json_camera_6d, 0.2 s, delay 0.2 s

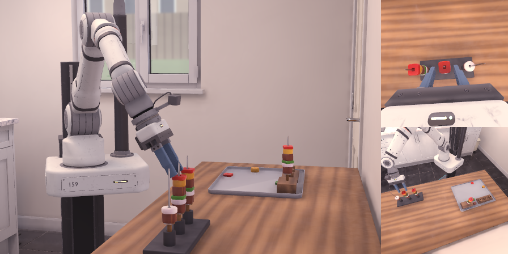R -38 101 1301, 48 87 0, -23 13 -96, 46. Base. Camera 432, 0 -99 -12
{"arm": {"position": [-0.038, 0.101, 1.301], "rotation": [0.843, -0.467, -0.267, -0.233, 0.129, -0.964], "gripper": 0.046}, "base": [0.000, 0.000, 0.000]}

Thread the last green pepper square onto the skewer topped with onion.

{"arm": {"position": [-0.076, 0.066, 1.351], "rotation": [0.913, -0.382, -0.140, -0.099, 0.125, -0.987], "gripper": 0.046}, "base": [0.000, 0.000, 0.000]}
